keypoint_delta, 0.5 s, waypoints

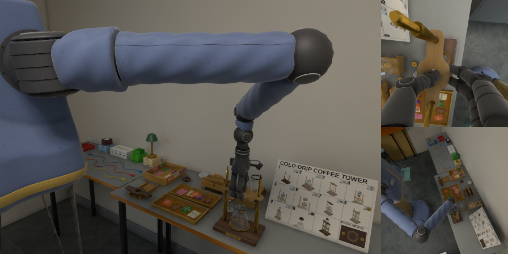R 225 535 963, 3 100 2, -53 3 -85, 12, tips 0 -18 177, 15 17 178, -15 17 178. Base. Camera 735, 1 25 97, 100 -2 0

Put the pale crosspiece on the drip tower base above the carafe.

R499537499495501491507501511t500520491i500484494m500485494 B500500500
